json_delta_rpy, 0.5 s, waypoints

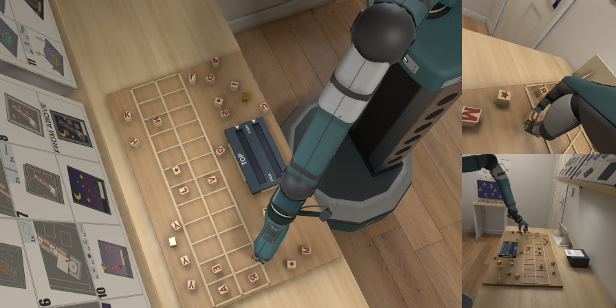R 558 341 41, 1 -1 -100, 83 56 0, 8, tips 16 29 125, 16 60 126, 6 44 71. Base. Camera 753 526 1206, -17 -35 -92, -92 38 2

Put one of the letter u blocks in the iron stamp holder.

{"arm": {"position": {"x": -21.0, "y": -60.5, "z": 37.0}, "rotation": {"roll": -0.1, "pitch": -0.1, "yaw": -3.9}, "grip": 0.00, "thumb": {"thumb_x": -1.0, "thumb_y": 4.0, "thumb_z": -1.0}, "index": {"index_x": 0.4, "index_y": -3.7, "index_z": -0.3}, "middle": {"middle_x": -0.1, "middle_y": -0.1, "middle_z": -0.2}}, "base": {"forward": 0.1, "left": 0.0, "turn_left": 0.0}}
